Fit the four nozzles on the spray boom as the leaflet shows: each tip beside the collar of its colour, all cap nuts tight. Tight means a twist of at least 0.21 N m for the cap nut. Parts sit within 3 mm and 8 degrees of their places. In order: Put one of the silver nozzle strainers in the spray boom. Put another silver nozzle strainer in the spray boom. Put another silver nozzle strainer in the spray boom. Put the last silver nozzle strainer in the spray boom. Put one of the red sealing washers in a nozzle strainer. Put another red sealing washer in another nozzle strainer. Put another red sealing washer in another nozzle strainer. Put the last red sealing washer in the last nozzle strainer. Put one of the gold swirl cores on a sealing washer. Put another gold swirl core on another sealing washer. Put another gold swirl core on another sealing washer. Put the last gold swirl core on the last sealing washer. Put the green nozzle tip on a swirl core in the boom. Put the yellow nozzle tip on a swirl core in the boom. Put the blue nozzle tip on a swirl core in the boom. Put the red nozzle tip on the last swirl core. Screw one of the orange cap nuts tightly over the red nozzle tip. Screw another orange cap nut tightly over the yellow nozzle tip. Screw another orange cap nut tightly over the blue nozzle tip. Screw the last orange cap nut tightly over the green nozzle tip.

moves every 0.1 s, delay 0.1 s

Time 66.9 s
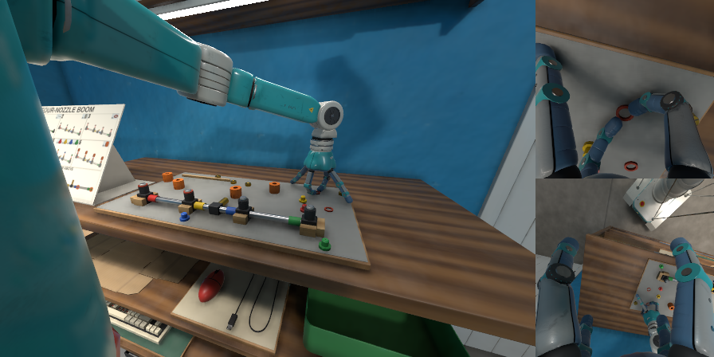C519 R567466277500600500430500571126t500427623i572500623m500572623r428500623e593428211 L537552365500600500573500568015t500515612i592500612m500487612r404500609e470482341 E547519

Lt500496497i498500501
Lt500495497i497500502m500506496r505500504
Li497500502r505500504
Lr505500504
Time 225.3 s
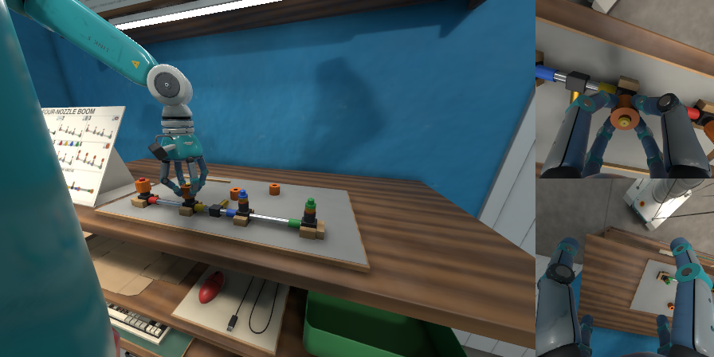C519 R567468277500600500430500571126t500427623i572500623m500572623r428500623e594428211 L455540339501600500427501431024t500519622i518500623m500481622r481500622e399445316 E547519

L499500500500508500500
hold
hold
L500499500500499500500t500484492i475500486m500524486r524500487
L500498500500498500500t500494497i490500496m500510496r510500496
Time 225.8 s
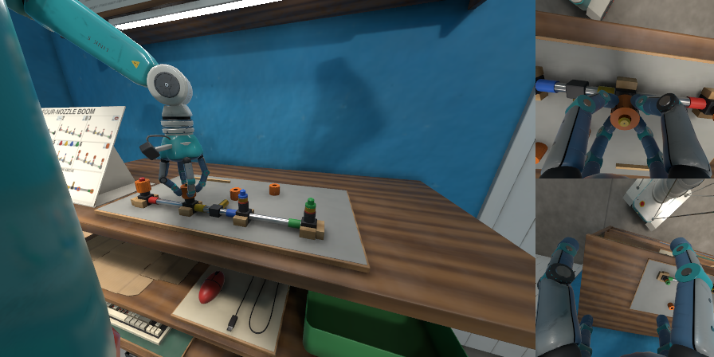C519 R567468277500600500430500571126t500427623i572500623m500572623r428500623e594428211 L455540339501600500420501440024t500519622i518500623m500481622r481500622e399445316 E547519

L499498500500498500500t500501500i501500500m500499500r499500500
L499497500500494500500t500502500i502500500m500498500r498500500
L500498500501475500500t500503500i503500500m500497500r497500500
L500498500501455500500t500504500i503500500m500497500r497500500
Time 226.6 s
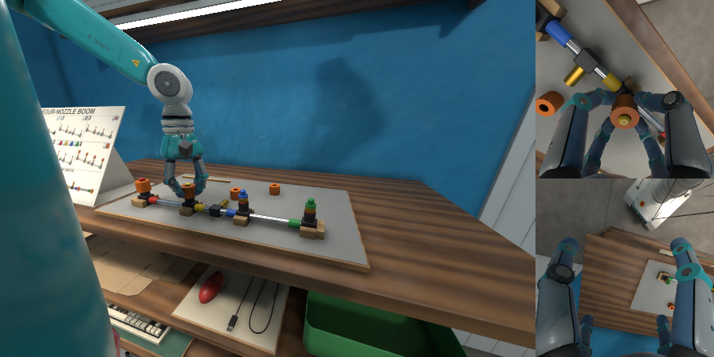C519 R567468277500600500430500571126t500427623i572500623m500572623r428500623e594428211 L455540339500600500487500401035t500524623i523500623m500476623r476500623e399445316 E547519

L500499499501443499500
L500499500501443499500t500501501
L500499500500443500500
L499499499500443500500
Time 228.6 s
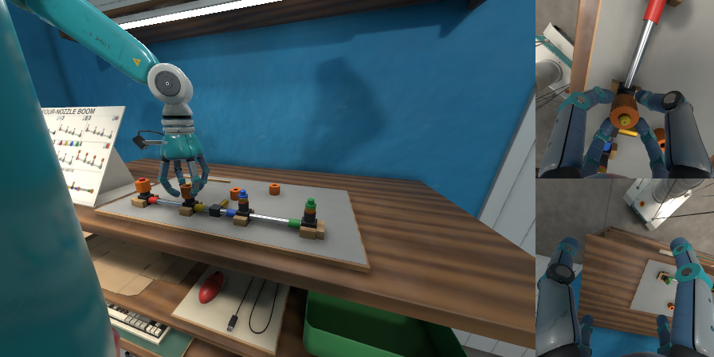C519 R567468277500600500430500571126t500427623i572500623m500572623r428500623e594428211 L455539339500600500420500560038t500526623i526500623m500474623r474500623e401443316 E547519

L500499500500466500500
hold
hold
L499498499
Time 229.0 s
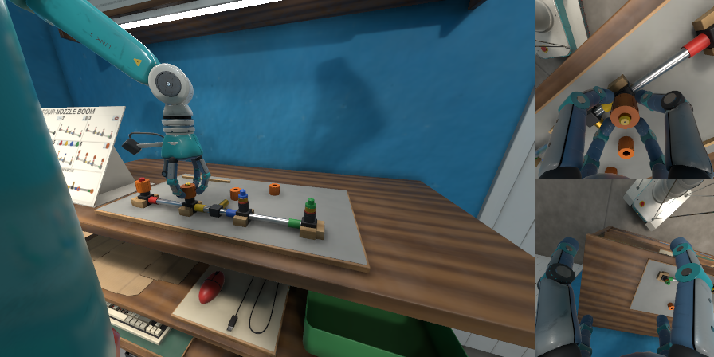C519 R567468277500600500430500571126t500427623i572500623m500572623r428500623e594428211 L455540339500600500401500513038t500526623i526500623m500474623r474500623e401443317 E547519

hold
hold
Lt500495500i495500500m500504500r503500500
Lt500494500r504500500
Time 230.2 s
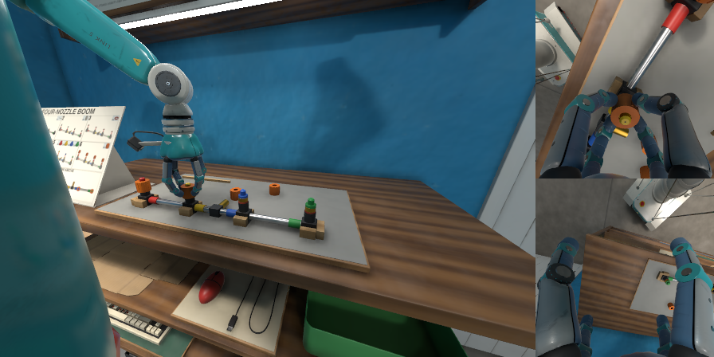C519 R567468277500600500430500571126t500427623i572500623m500572623r428500623e594428211 L455540339500600500418500557026t500520623i520500623m500480623r480500623e401443316 E547519

L500500500500546500500t500477487i470500480r529500481
L500499499500547500500
L500499499500547500500t500482491i476500487m500524487r522500488
L500500499500547501500t500484492i479501488m500521489r520501489
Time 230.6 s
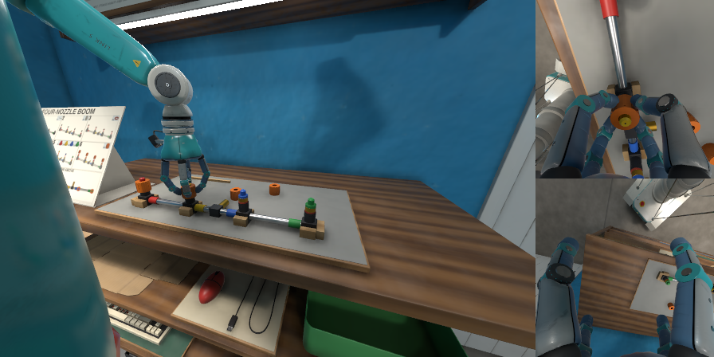C519 R567468277500600500430500571126t500427623i572500623m500572623r428500623e594428211 L455540339501600500473500596023t500518623i518500622m500481622r481500622e400444316 E547519

L500500499500546501500
L500500499500547500500t500483491i477501487m500523488r521501488
L500501499499547500500t500481490i474501485m500525485r524501486
L500500499499547500500t500479488i471501482m500528483r527501484
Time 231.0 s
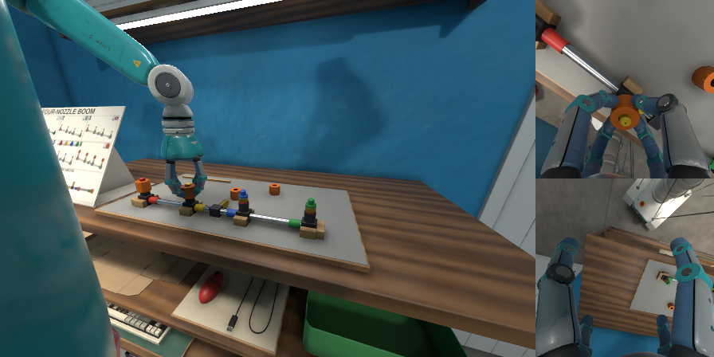C519 R567468277500600500430500571126t500427623i572500623m500572623r428500623e594428211 L455540339500600501541499591024t500519623i519500623m500481623r481500622e400444317 E547519

L499500499500547500500t500478487i470501480m500529481r528501482
L500500499500546500500r528501482
L500500499500546501500r528501482
L499500499499547501500
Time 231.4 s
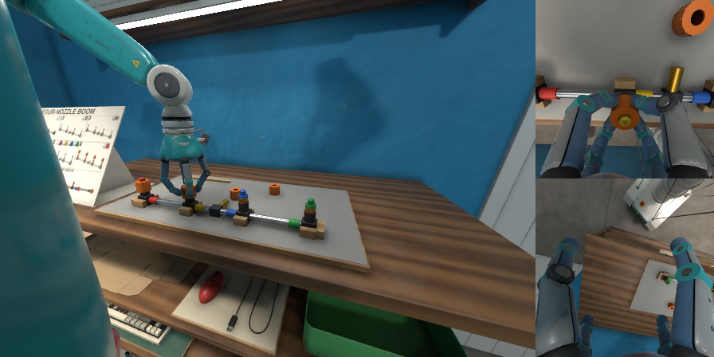C519 R567468277500600500430500571126t500427623i572500623m500572623r428500623e594428211 L455540339500600500590499544023t500518623i518500622m500481622r481500622e400444317 E547519

L499500499499547500500
L499500499500546500500
L499500499500547500500
L499499499500547501500
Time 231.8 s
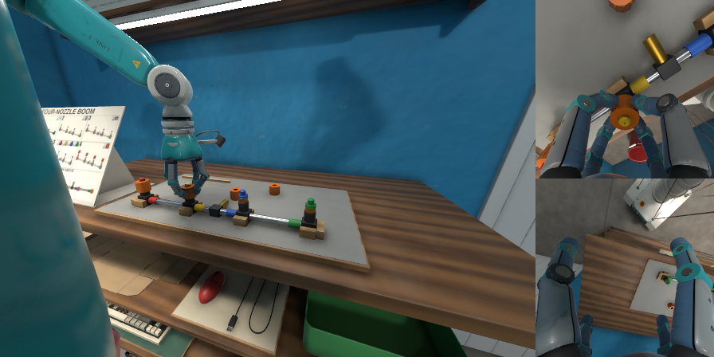C519 R567468277500600500430500571126t500427623i572500623m500572623r428500623e594428211 L455540339501600500597499477023t500518622i518500622m500481622r481500622e400444316 E547519

L499500500500546501500
L499500500500546501500t500480489i473501483m501527483r526501484
L499500499499547501500t500483492i477501487m501523488r521501488
L499500500499547501500t500481490i474501485m501525485r524501486
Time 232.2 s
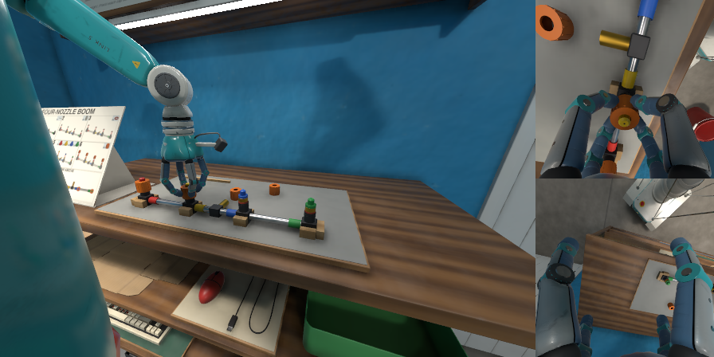C519 R567468277500600500430500571126t500427623i572500623m500572623r428500623e594428211 L455540339500600501561500421023t500518622i518500622m500481622r481500622e400445317 E547519

L499500500500546500500t500479488i472501482m501528482r527501483
L499500499500546500500t500478487i470501481m501529481r528501482
L499499500500547500500i471501481m501529481r528501482
L499499500500547501500i471501481r528501482
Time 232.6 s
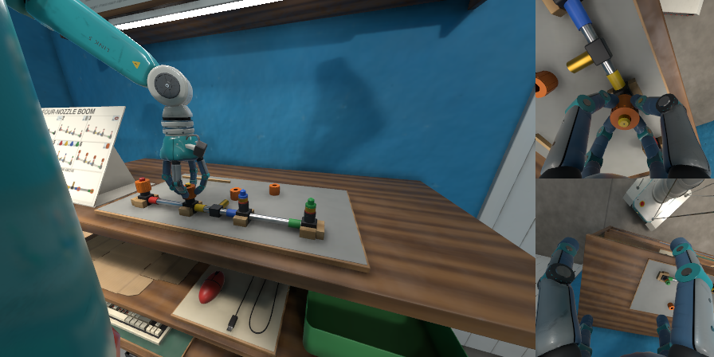C519 R567468277500600500430500571126t500427623i572500623m500572623r428500623e594428211 L455540339501600500496500400023t500518623i518500622m500481622r481500622e399445317 E547519

L499500500500547501500t500479488i471501482m501528482r527501483
L499500500500546500500t500484492i479502488m501521489r520502489
L499499500500534500500t500483492i477502487m501522488r522502488
L500499500500519500500t500481490i474502485m501525485r524502486
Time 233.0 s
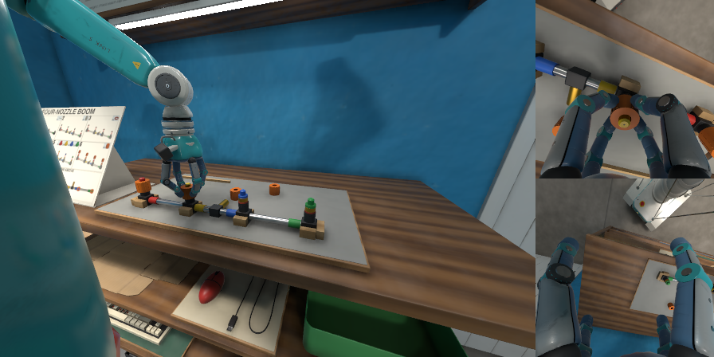C519 R567468277500600500430500571126t500427623i572500623m500572623r428500623e594428211 L455540339501600500433500426024t500518623i518500622m500481622r481500622e399445317 E547519

L500500500500509500500i474502485m501525485r524502486
Lt500483491i477502487m501522488r522502488
Lt500481490i474502485m501525486r524502486
Lt500479488i472502482m501528483r527502483
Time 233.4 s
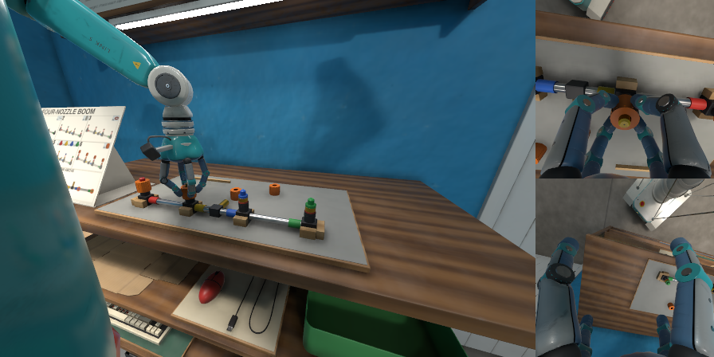C519 R567468277500600500430500571126t500427623i572500623m500572623r428500623e594428211 L455540339501600500420500440024t500519623i518500622m500481622r481500622e399445317 E547519

Lt500481489i474502484m501525485r525502485
L500499500500499500500t500492496i488501495m500511495r511501495
L500498500500498500500t500501500i501500500m500499500r499500500
L500497500501498500500t500502500i502500500m500498500r498500500
L499497500501497500500t500503500i503500500m500497500r497500500
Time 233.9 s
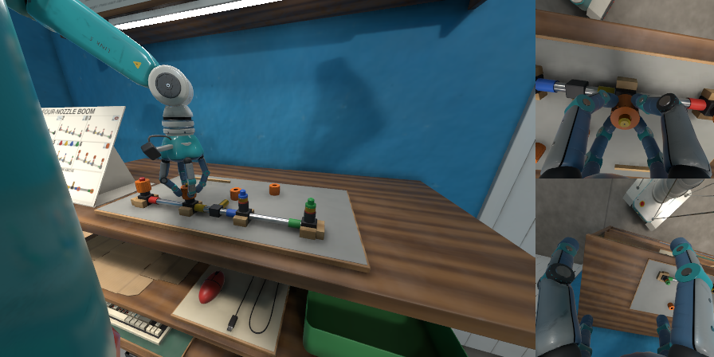C519 R567468277500600500430500571126t500427623i572500623m500572623r428500623e594428211 L455540339500600500421500438027t500520623i520500623m500480623r480500623e399445317 E547519

L499498500500480500500t500504500i503500500m500497500r497500500
L500499499500458500500t500505500i505500500m500496500r495500500
L500499499501447499500m500496500r497500500
L500499500501444499500t500502500r498500500
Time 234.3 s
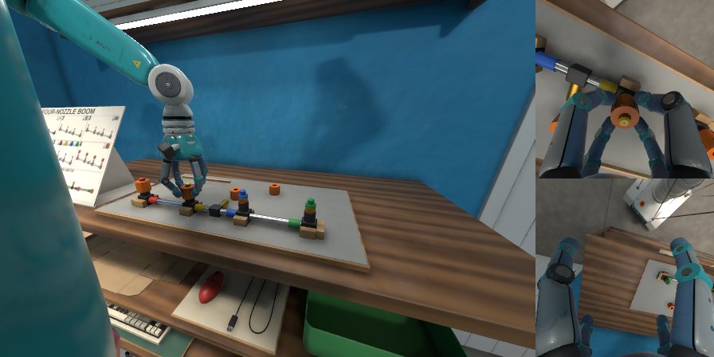C519 R567468277500600500430500571126t500427623i572500623m500572623r428500623e594428211 L455540339500600500453500412035t500525623i524500623m500476623r476500622e399445317 E547519

L499498500500444499500
L499499499500444499500
L499499499500444500500r499500500
L500499499500444500500
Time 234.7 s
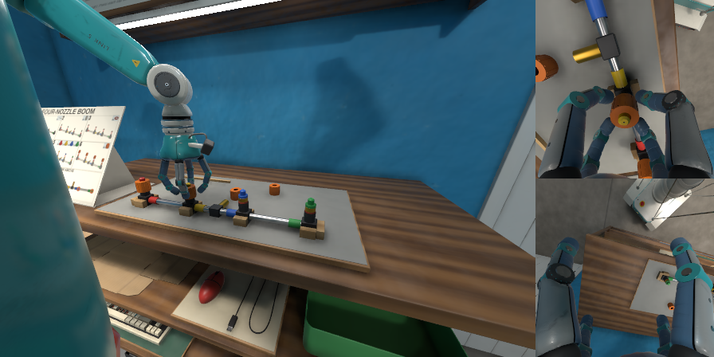C519 R567468277500600500430500571126t500427623i572500623m500572623r428500623e594428211 L455540339500600500533500406038t500526623i526500623m500474623r475500622e400444316 E547519

L500499500500443500500
L500499500501443499500
L500499500501444499500
L499498499500444500500
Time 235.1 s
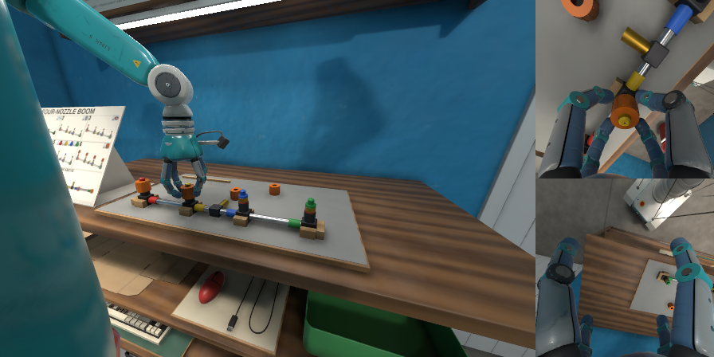C519 R567468277500600500430500571126t500427623i572500623m500572623r428500623e594428211 L455540339500600500592500462038t500526623i526500623m500474623r474500623e400444317 E547519

L499498499500444500500
L500499500501444499500
L500499500501444499500
L499499499500444500500
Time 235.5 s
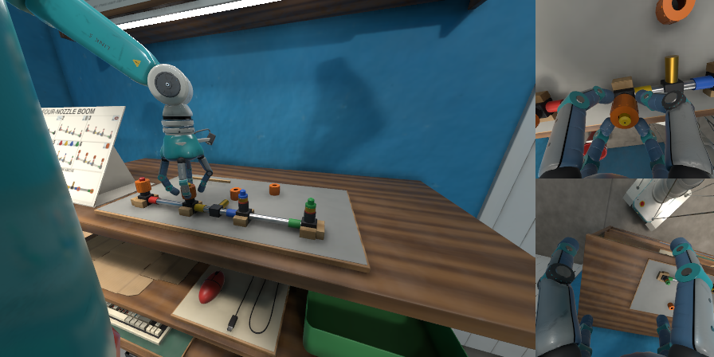C519 R567468277500600500430500571126t500427623i572500623m500572623r428500623e594428211 L455540339501600500591499542038t500526623i526500623m500474623r474500623e400444316 E547519

L499499499500443500500
L500499500500443499500
L500498500501444499500
L500498500501444500500
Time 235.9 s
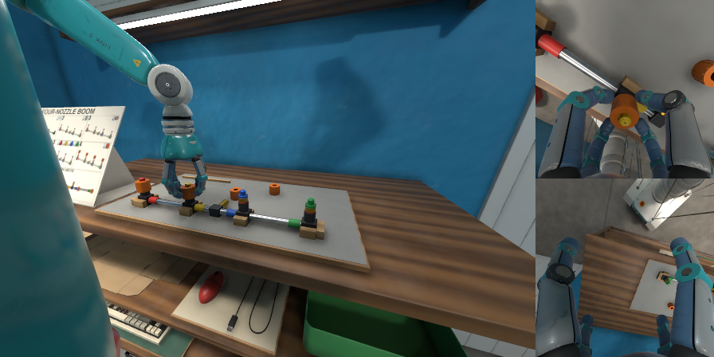C519 R567468277500600500430500571126t500427623i572500623m500572623r428500623e594428211 L455540339501600500529500596038t500526623i526500623m500474623r474500623e401443316 E547519

L499499499500443500500
L499499499500443499500
L500499500500444499500
L500499499500444500500
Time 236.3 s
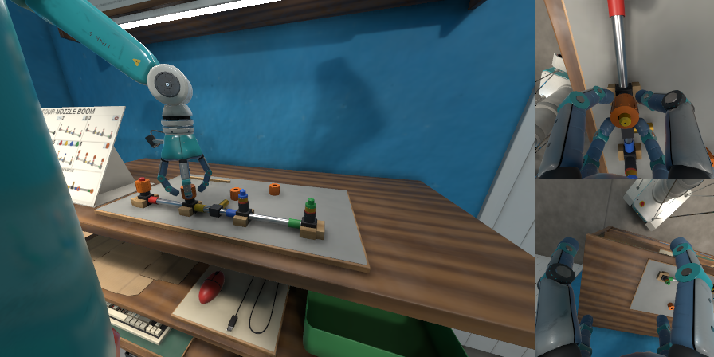C519 R567468277500600500430500571126t500427623i572500623m500572623r428500623e594428211 L455540339501600500448500586038t500526623i526500623m500474623r474500623e401443316 E547519

L499499499500444500500
L499499500501445500500
L500498500501462500500
L500499499500485499500
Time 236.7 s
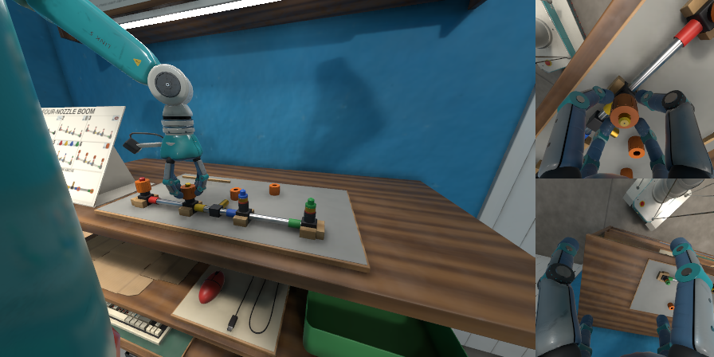C519 R567468277500600500430500571126t500427623i572500623m500572623r428500623e594428211 L455540339500600501403500523038t500526623i526500623m500474623r474500623e402442316 E547519

hold
L500499500500500500500
hold
hold
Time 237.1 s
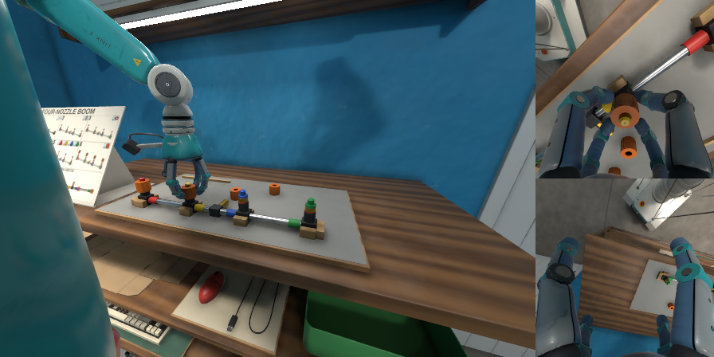C519 R567468277500600500430500571126t500427623i572500623m500572623r428500623e594428211 L455540339500600500401500517038t500526623i526500623m500474623r474500623e402442316 E547519

Lt500498500i498500500m500502500r501500500
Lt500495500i496500500m500504500r504500500
L499499499500501500500
L499499499500502500500t500495500i496500500m500504500
L499498499500503500500t500495500i495500500m500504500r504500500
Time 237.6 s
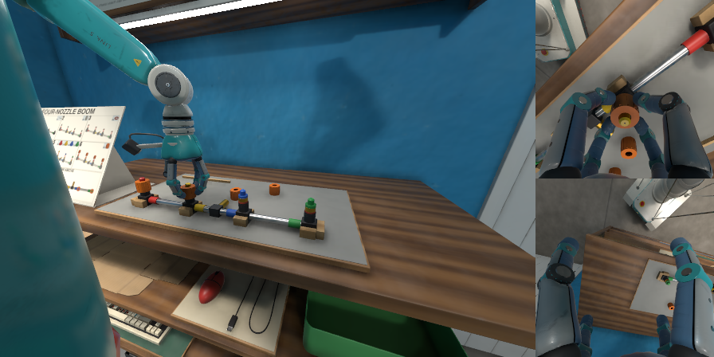C519 R567468277500600500430500571126t500427623i572500623m500572623r428500623e594428211 L455540339500600500402500518031t500522623i523500623m500477623r477500623e402442317 E547519

L500498500500517500500t500497500m500504500
L500499500500534500500t500501500i495500500m500502500r504500501
L500500500500544500500i500500499m500499500r504500500
L500500499500546500500t500491496i489500495m500510495r509500496
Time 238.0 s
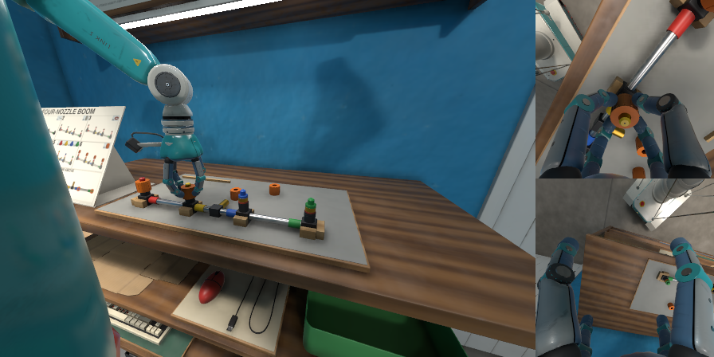C519 R567468277500600500430500571126t500427623i572500623m500572623r428500623e594428211 L455540339500600500413500550028t500521624i520500624m500479623r479500623e401442316 E547519

L500500500500547501500t500483493i480500490m500520490r518500490
L499499500500547501500t500482491i476500487m500523487r522500487
L499499499499546500500m500522489r521500489
L500499499499547500500t500483491i476500487m500523488r522500488
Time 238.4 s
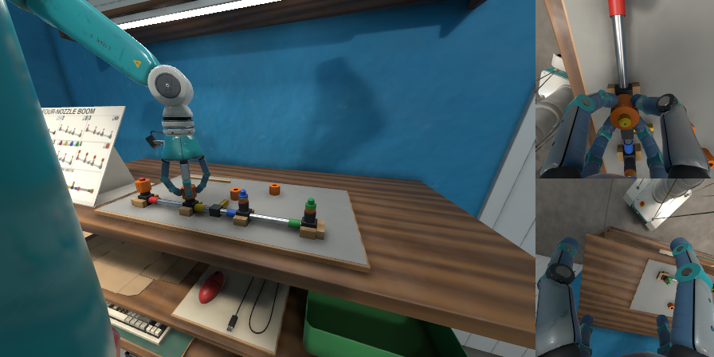C519 R567468277500600500430500571126t500427623i572500623m500572623r428500623e594428211 L455540339500600500465500594024t500519623i519500623m500481622r481500622e401443317 E547519

L500499499500547500500t500482491i475500486m500524487r522500487
L500500500500546500500t500482490i475500485m500524486r523500486
L500500500500547501500t500481490i474500485m500525486r524500486
L499500500500547500500t500480489i473500483m500527484r525500485
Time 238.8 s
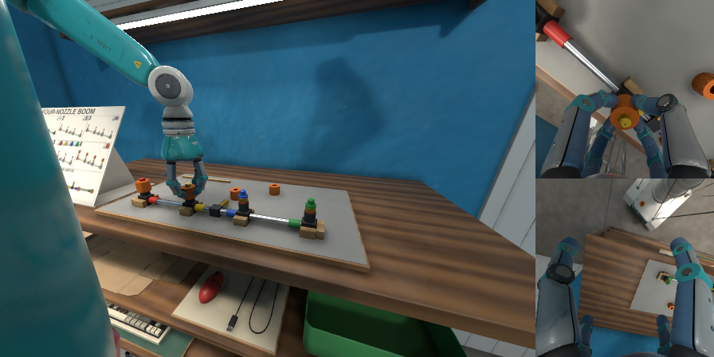C519 R567468277500600500430500571126t500427623i572500623m500572623r428500623e594428211 L455540339500600500533500594024t500519623i519500622m500481622r481500622e401444317 E547519

L499501500500547500500t500478488i470500481m500529482r527500483
L499500499500546500500t500478487r528500482
L499500499500547501500
L499500500500547501500
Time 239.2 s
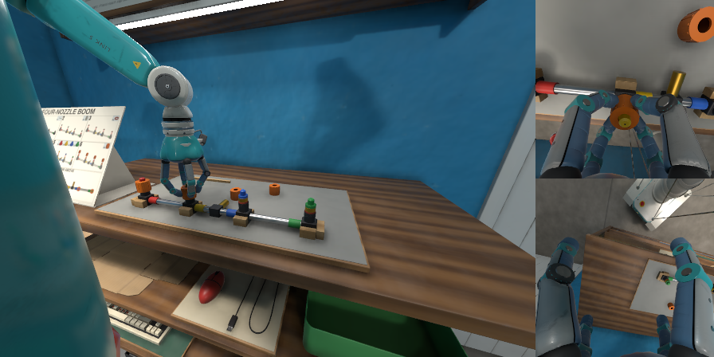C519 R567468277500600500430500571126t500427623i572500623m500572623r428500623e594428211 L455541339501600500586499552024t500518623i519500622m500481622r482500622e400444317 E547519

L499500500499545500500
L499500500499540500500
L499500500500534500500
L499500500500531501500
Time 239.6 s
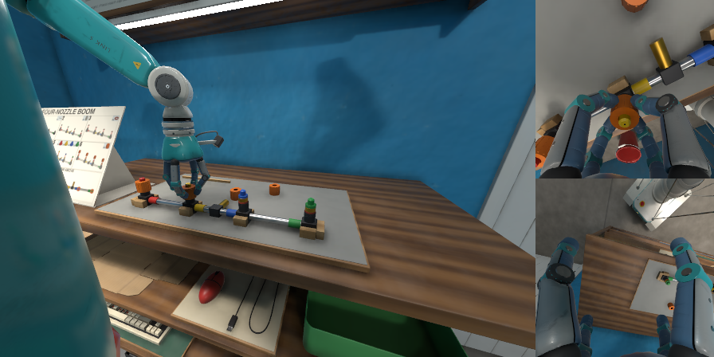C519 R567468277500600500430500571126t500427623i572500623m500572623r428500623e594428211 L455541339501600500600499492024t500518623i519500622m500481622r481500622e400444317 E547519

L499500500500531501500
L499500500500531500500
L499499500500529500500
L500499500500500500500
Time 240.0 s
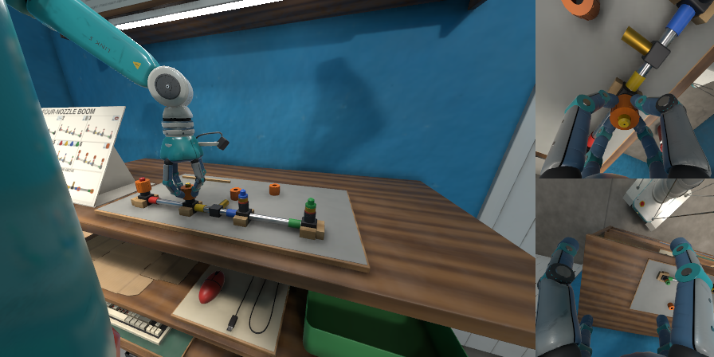C519 R567468277500600500430500571126t500427623i572500623m500572623r428500623e594428211 L455541339501600500586500449024t500518623i519500622m500481622r481500622e400445317 E547519

hold
hold
Li470499481m500529481r527499483
hold
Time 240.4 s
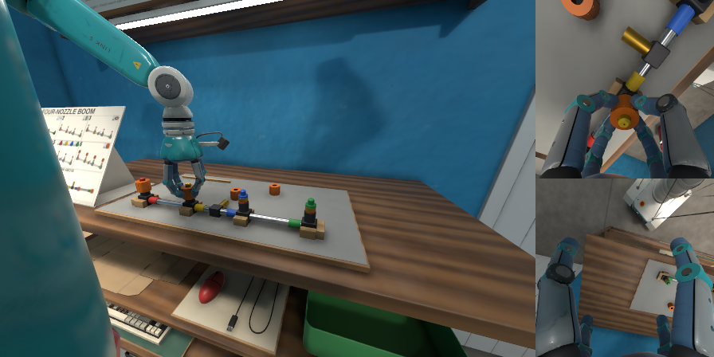C519 R567468277500600500430500571126t500427623i572500623m500572623r428500623e594428211 L455541339501600500588500453023t500518623i519500622m500481622r481500622e400445317 E547519

hold
L499499499500507500500
L499499499500519500500
L500500499500520500500
hold
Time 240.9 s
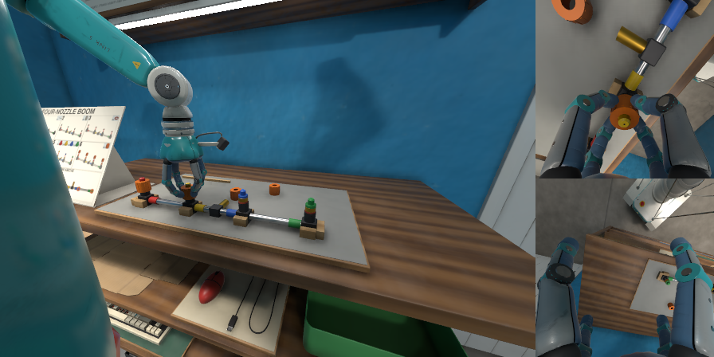C519 R567468277500600500430500571126t500427623i572500623m500572623r428500623e594428211 L455541339501600500582499442024t500518623i519500622m500481622r481500622e400444317 E547519

L499499499500503500500
hold
Lt500479488i471499482m499528483r526499485
Lt500489495i485499493m500515493r513499494
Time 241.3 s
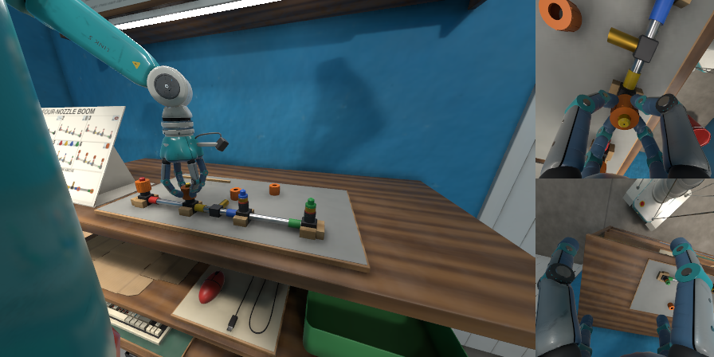C519 R567468277500600500430500571126t500427623i572500623m500572623r428500623e594428211 L455541339501600500577499436024t500518623i519500622m500481622r481500622e400444317 E547519

Lt500501500i499500500m500501500r500500501
Lt500502500i501500500m500499500r499500500
L500500499t500503500i502500500m500497500r497500500
Lt500503499i503500499m500497499r497500499
Lt500506500i505500500m500494500r494500500
Li506500500m500494500
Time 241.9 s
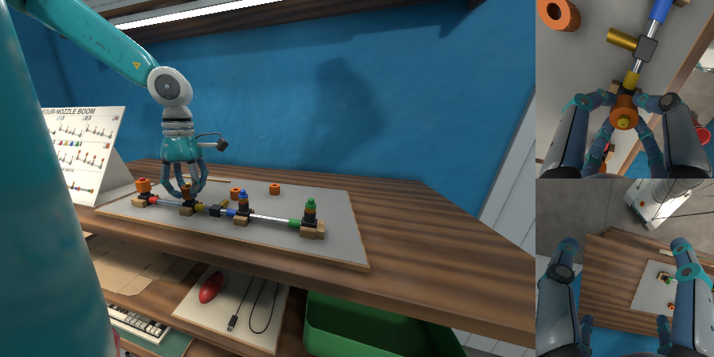C519 R567468277500600500430500571126t500427623i572500623m500572623r428500623e594428211 L455541339501600500576500435030t500522623i522500623m500478623r479500622e400445317 E547519

Lm500496501
Li502500500
hold
L499494500r499500500
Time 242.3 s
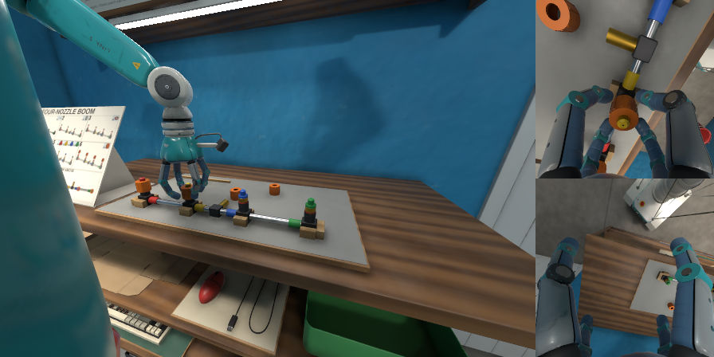C519 R567468277500600500430500571126t500427623i572500623m500572623r428500623e594428211 L455541339501600500576499435040t500527623i527500623m500473623r474500623e400445317 E547519

L499486500
L500477500
L501470500
L510475507500499500500
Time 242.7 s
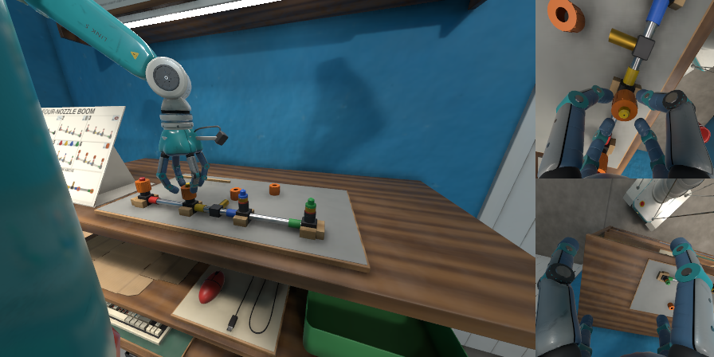C519 R567468277500600500430500571126t500427623i572500623m500572623r428500623e594428211 L455536339501600500576500435041t500527623i527500623m500473623r473500623e401440314 E547519

L524488517500498500500
L532499524500496500500
L533502526500494500500
L534504525500493500500
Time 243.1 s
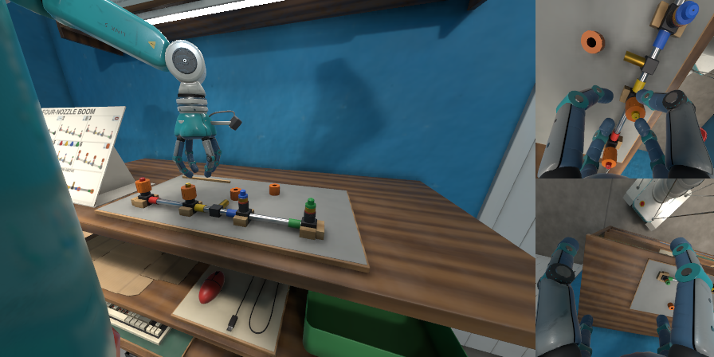C519 R567468277500600500430500571126t500427623i572500623m500572623r428500623e594428211 L464530346501600500578500437041t500527623i527500623m500473623r473500623e399452320 E547519

L534509524500493500500
L527515518500495501500
L517520511501496501500
L508516505501497500500
